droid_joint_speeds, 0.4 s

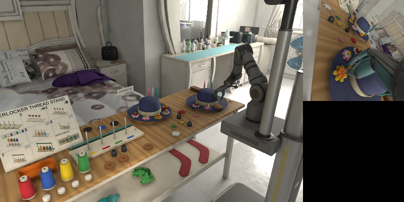R joints 15 39 -28 105 -111 -60 49, 441 -163 97, 0 1 -100, 69 72 0, 9, tips 13 27 104, 20 48 105, 5 49 106. Torso joints 549. Base. Camera -484 1195 784, 72 -56 -40, -62 -78 -2

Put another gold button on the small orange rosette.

[0.00, 0.00, 0.00, 0.00, 0.00, 0.00, 0.00, 1.00, 0.000, 0.000, 0.000, 0.000, 0.000, 0.000, 0.000, 0.000, 0.000, 0.000, 0.000, 0.000, 0.000]
